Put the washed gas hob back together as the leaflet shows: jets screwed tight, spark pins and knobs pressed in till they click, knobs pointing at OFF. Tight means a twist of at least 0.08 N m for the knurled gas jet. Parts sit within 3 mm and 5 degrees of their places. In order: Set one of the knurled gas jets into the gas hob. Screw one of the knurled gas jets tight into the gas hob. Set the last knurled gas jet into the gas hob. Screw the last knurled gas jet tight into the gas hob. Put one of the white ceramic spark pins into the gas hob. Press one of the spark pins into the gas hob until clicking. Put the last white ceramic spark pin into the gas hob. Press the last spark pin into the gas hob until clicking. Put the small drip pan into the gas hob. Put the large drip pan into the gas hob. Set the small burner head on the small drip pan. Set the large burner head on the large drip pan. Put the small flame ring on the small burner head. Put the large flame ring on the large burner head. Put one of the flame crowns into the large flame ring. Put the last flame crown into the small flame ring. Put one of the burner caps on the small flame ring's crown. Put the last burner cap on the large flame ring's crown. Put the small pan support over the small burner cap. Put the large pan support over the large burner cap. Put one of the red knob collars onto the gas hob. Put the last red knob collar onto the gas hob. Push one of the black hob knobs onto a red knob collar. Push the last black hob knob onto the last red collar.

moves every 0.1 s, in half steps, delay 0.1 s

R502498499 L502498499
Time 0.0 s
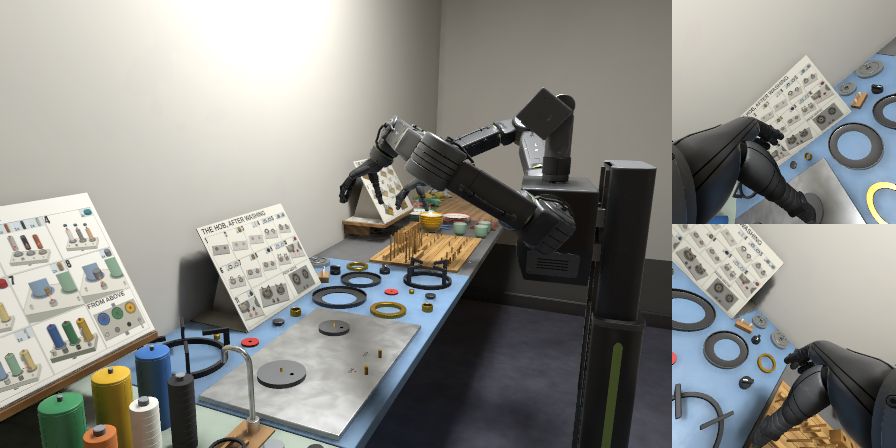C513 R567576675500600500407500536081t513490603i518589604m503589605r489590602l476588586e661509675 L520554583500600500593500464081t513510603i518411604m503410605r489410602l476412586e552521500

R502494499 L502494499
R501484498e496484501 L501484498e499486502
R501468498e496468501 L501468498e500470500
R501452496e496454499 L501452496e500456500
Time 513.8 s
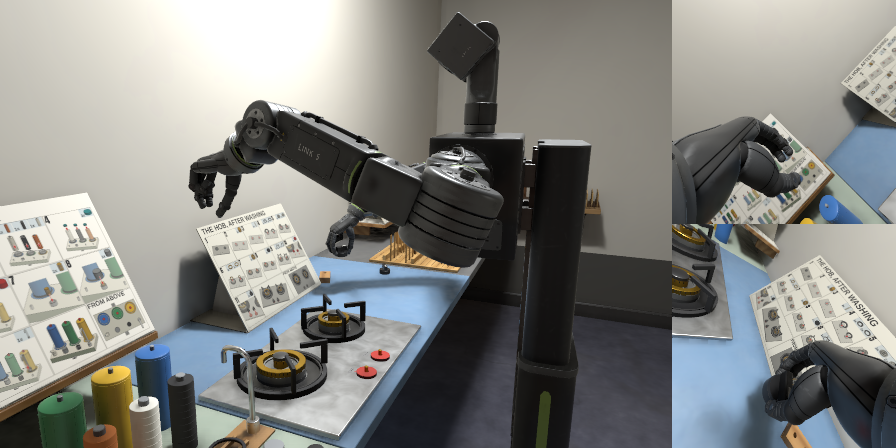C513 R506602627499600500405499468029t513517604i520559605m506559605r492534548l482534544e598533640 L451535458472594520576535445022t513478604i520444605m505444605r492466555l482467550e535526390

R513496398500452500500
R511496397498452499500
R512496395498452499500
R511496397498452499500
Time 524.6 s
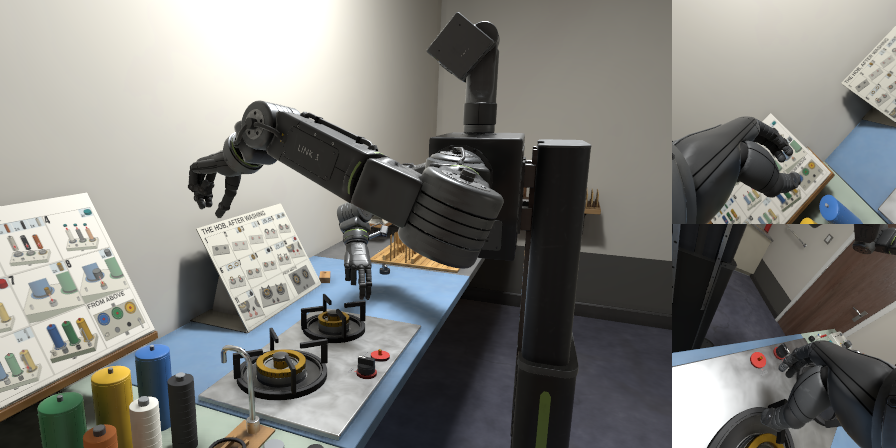C513 R519603547500600497500497400050t513508604i520571605m505571605r492534556l482533550e560546632 L451535458472594520576535445022t513478604i520444605m505444605r492466555l482467550e535526390

R504494592501546498500
R505496590500546500500
R506496591500546500500
R507496589502546501500
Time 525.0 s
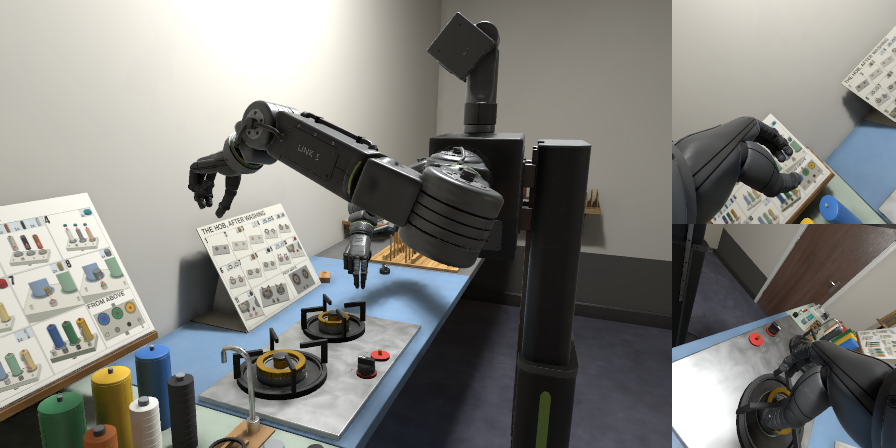C513 R519602563499600497471497404050t513508604i520571605m505571605r492534556l482533550e578542638 L451535458472594520576535445022t513478604i520444605m505444605r492466555l482467550e535526390

R509496589502548501500
R509496588502548501500
R509498588501546498500
R511498588501546498500
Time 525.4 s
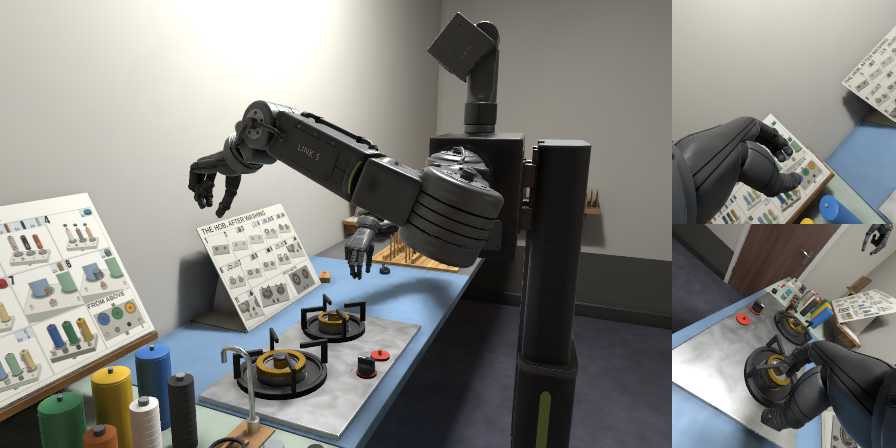C513 R520601577499600498447497415050t513508604i520571605m505571605r492534556l482533550e590538640 L451535458472594520576535445022t513478604i520444605m505444605r492466555l482467550e535526390

R511500582500544500500
R510500556502530501500
hold
R502498507
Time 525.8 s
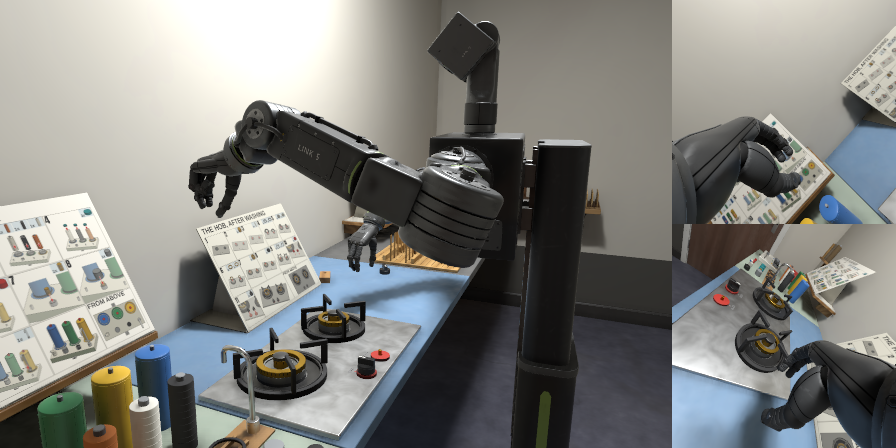C513 R522601592499600498427498432050t513508604i520571605m505571605r492534556l482533550e602534639 L451535458472594520576535445022t513478604i520444605m505444605r492466555l482467550e535526390

hold
R500498500500500500500
hold
hold
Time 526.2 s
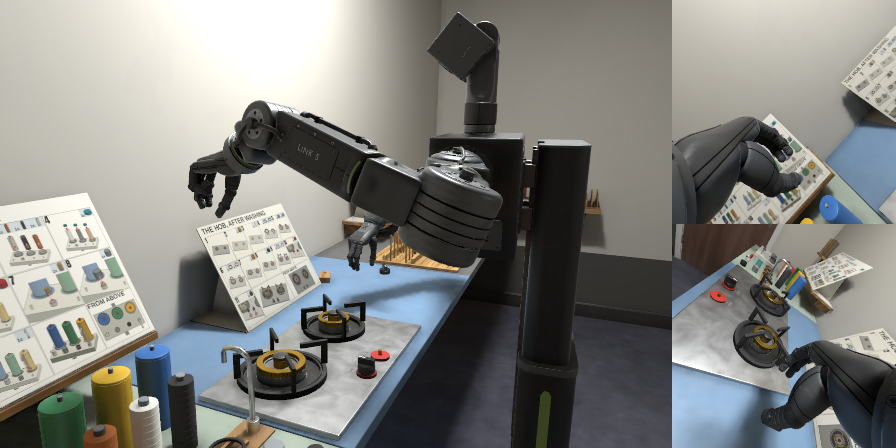C513 R522601592499600498426498432050t513508604i520571605m505571605r492534556l482533550e602534639 L451535458472594520576535445022t513478604i520444605m505444605r492466555l482467550e535526390

R507500529500516500500
R511500559500532500500
R515500581500544500500
R518500586500546500500
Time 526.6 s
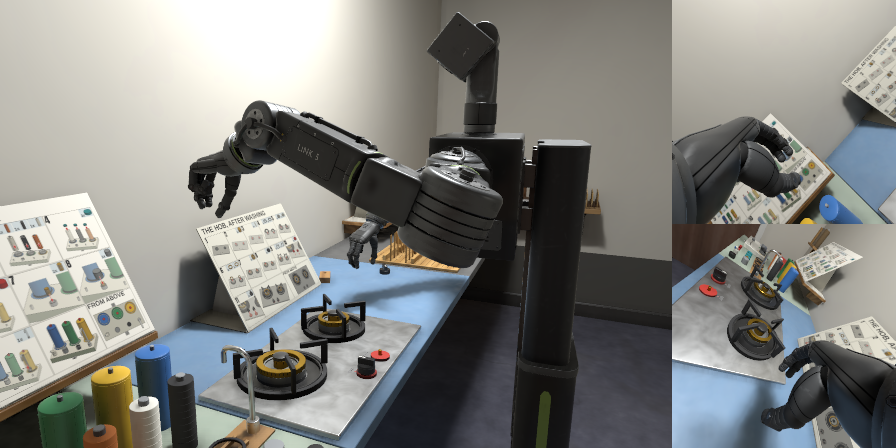C513 R522601599499600498419498442050t513508604i520571605m505571605r492534556l482533550e605533639 L451535458472594520576535445022t513478604i520444605m505444605r492466555l482467550e535526390

R518502586500548500500
R519502584500548500500
R519502584501546498500
R521502582501546498500
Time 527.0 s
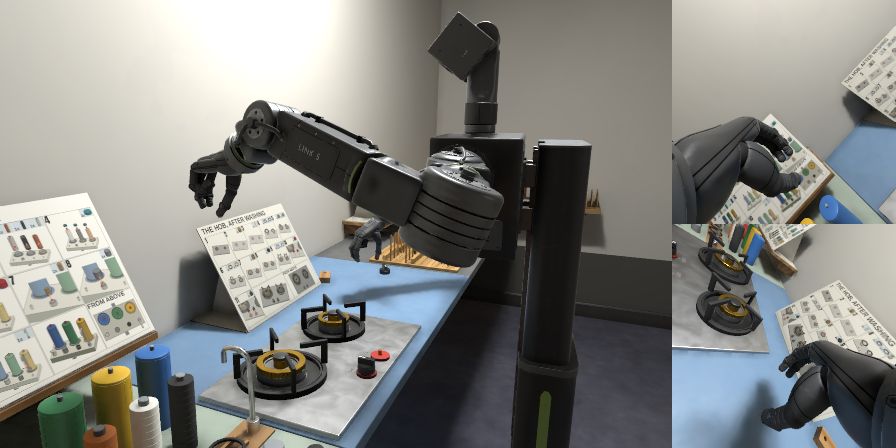C513 R526602616499600498404498471050t513508604i520571605m505571605r492534556l482533550e615528636 L451535458472594520576535445022t513478604i520444605m505444605r492466555l482467550e535526390

R522504580502546501500
R524504581502548501500
R524504581500546500500e525496490
R526504582501546498500
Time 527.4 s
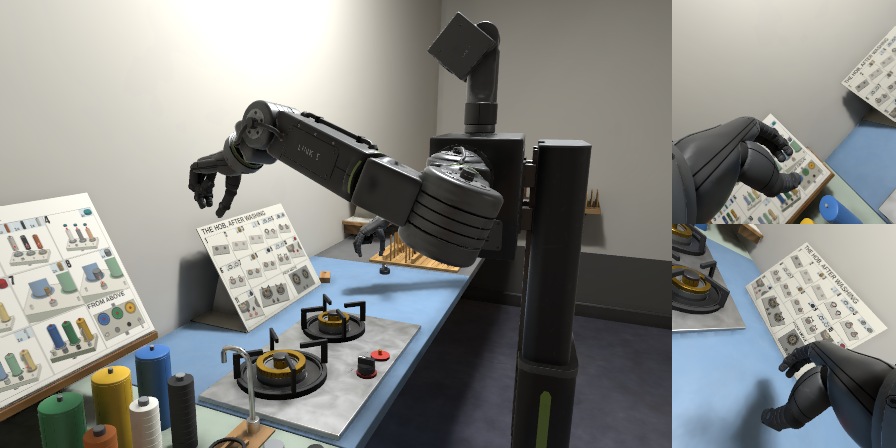C513 R530603630499600499400499500050t513508604i520571605m505571605r492534556l482533550e620526634 L451535458472594520576535445022t513478604i520444605m505444605r492466555l482467550e534526390

R526506580501546498500
R526506580502546499500
R526506580502548501500
R526506580502548501500
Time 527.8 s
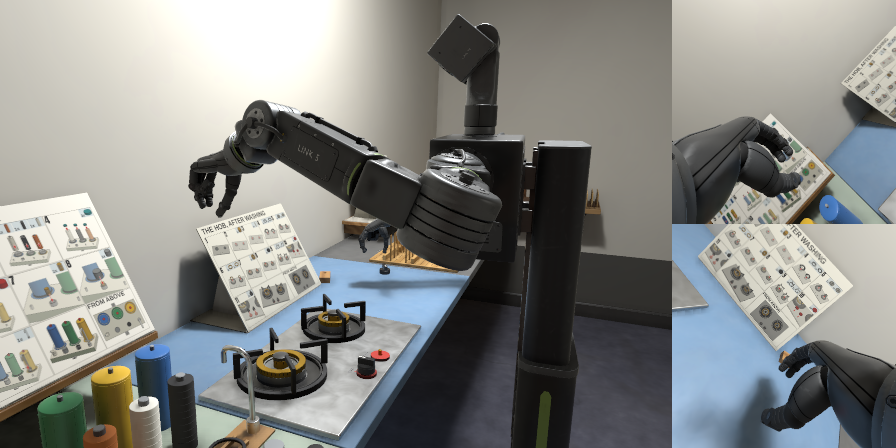C513 R534604645499600499404500528050t513508604i520571605m505571605r492534556l482533550e623525633 L451535458472594520576535445022t513478604i520444605m505444605r492466555l482467550e534527390

R526506580500546500500
R526506580500546500500
R527506578501546498500
R527506578502548499500
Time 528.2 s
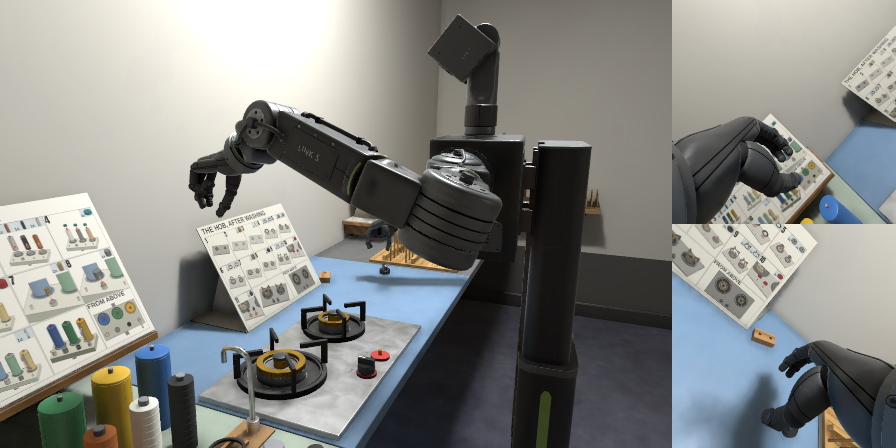C513 R538605658499600499414500552050t513508604i520571605m505571605r492534556l482533550e623525633 L451535458472594520576535445022t513478604i520444605m505444605r492466555l482467550e534527390

R527506576502546499500
R524506571500546500500
R521506560500546500500
R517512550501546498500
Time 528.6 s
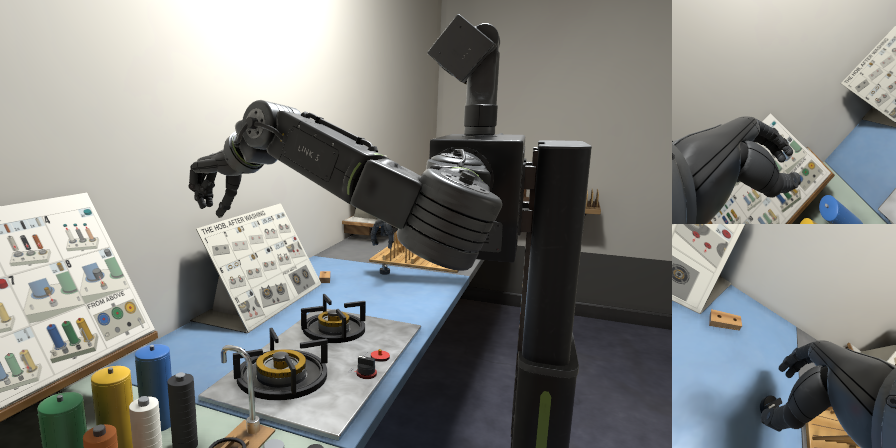C513 R543607672499600499435500576050t513508604i520571605m505571605r492534556l482533550e621526634 L451535458472594520576535445022t513478604i520444605m505444605r492466555l482467550e534527390

R517530552502536499500
R518552557502526499500
R515568543
R510570523500506500500
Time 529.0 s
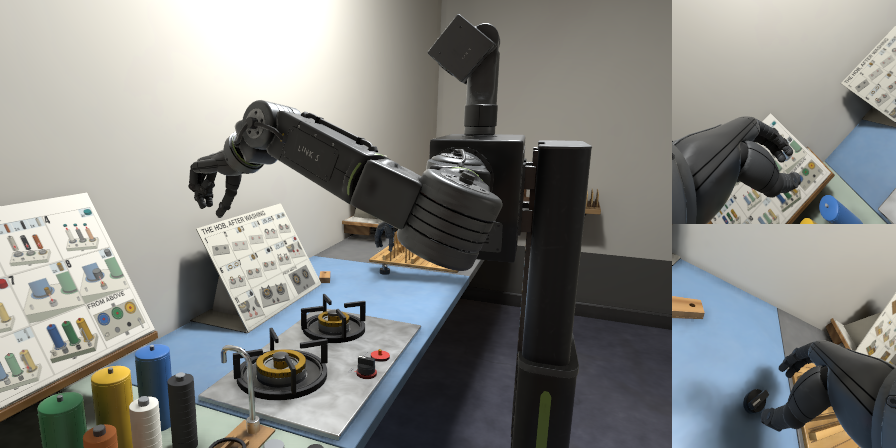C513 R545614682500600499451500587050t513508604i520571605m505571605r492534556l482533550e616530636 L451535458472594520576535445022t513478604i520444605m505444605r492466555l482467550e534527390

R504550507
hold
hold
hold
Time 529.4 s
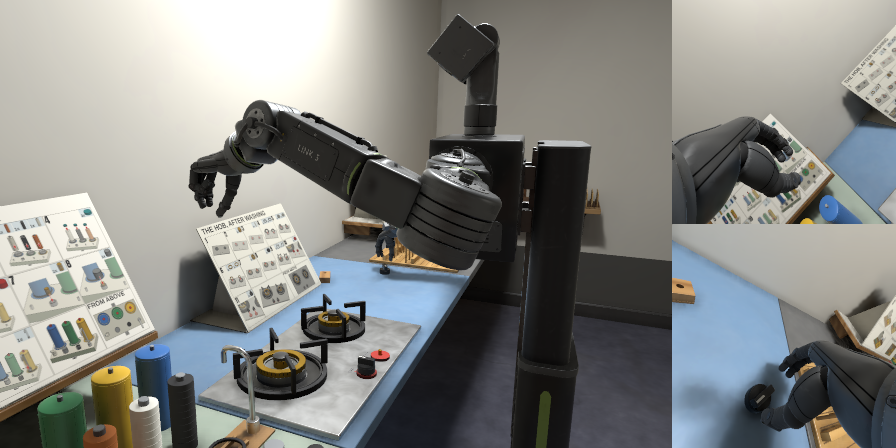C513 R546621683499600499451501587050t513508604i520571605m505571605r492534556l482533550e612532637 L451535459472594520576535445022t513478604i520444605m505444605r492466555l482467550e534527390

hold
hold
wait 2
R501498496
hold
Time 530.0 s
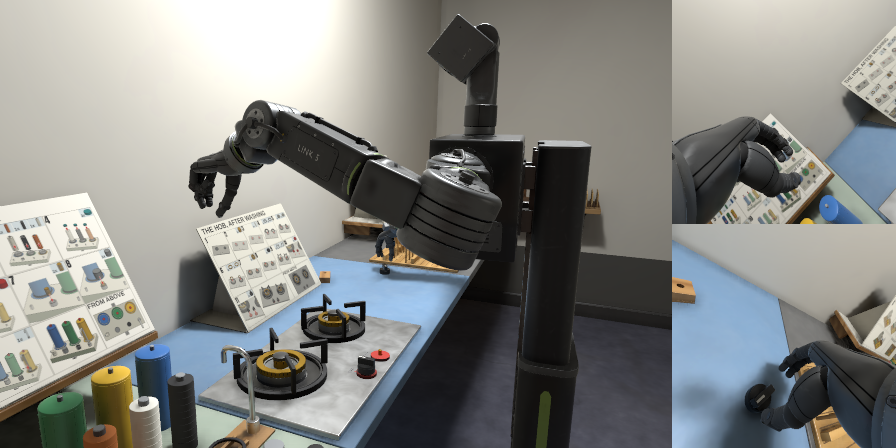C513 R546621683500600499451501587050t513508604i520571605m505571605r492534556l482533550e612532637 L451535459472594520576535445022t513478604i520444605m505444605r492466555l482467550e534527390

hold
R502500499
hold
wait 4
R500520500502500499500
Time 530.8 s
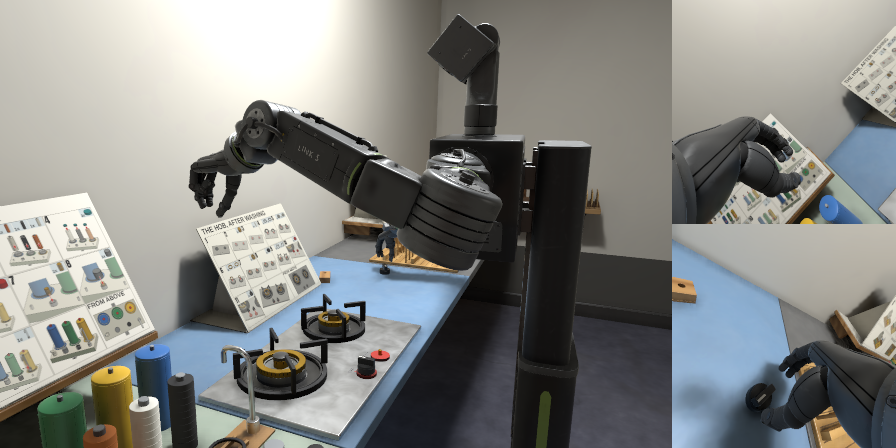C513 R546621682500600499451501587050t513508604i520571605m505571605r492534556l482533550e612532637 L451535458472594520576535445022t513478604i520444605m505444605r492466555l482467550e534527390

R498542499
R498554499
R499550498
R501540498
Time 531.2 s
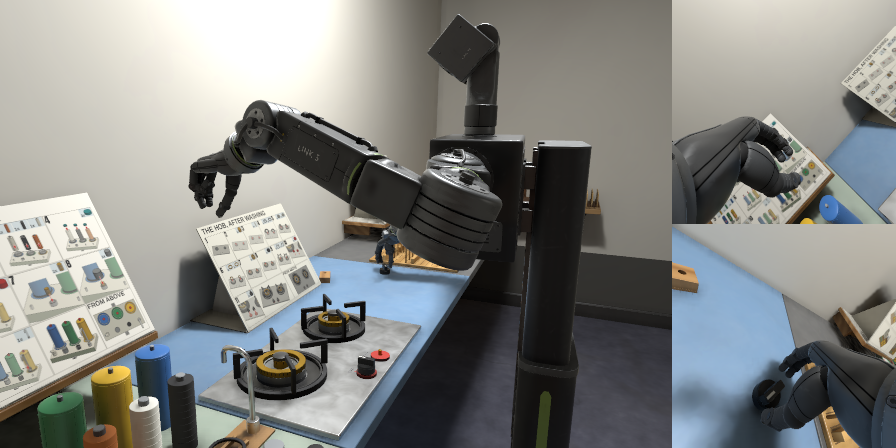C513 R545629683500600500451500587050t513508604i520571605m505571605r492534556l482533550e608535638 L451535459472594520576535445022t513478604i520444605m505444605r492466555l482467550e534527390

R501528498
hold
hold
hold
